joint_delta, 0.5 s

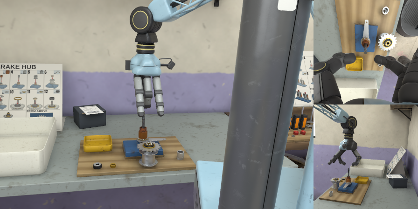R joints 6 46 61 99 -45 63 -127, 612 385 186, 0 0 -100, -96 -29 0, 43, tips 0 -36 159, 30 124 158, 0 30 159, -30 123 158. Torso joints 519. Camera -309 280 453, 96 6 -27, 8 -100 4

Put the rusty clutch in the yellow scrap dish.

R480531462519465451526492t500504498i500501498m500495501r500503499
